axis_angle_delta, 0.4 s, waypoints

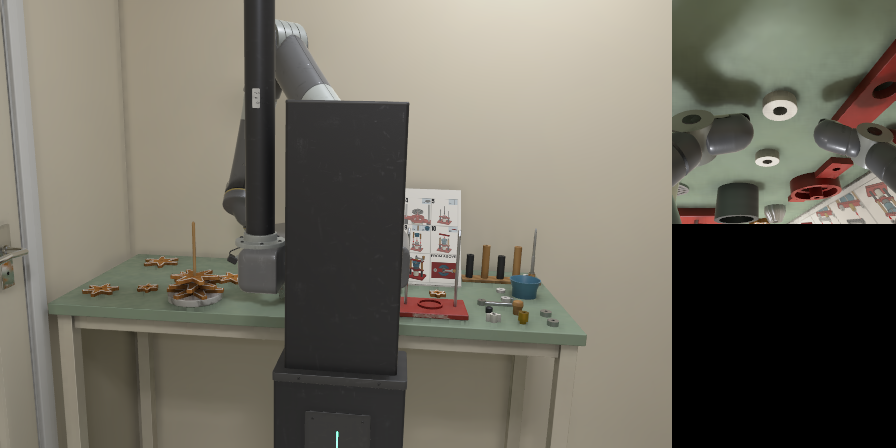R 415 207 21, 19 -37 -91, 96 26 9, 39, tips 0 -32 158, 30 124 157, 0 30 160, -30 122 159. Base. Camera -1032 -82 491, 98 10 -19, 11 -99 2

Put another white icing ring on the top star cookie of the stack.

position: 0.0 0.0 -1.2; gripper: 1.1; thumb: 0.0 1.4 -0.1; index: 0.0 0.0 0.0; middle: 0.0 -1.6 -0.1; ring: 0.0 0.3 -0.2
base: 0.0 0.0 0.0
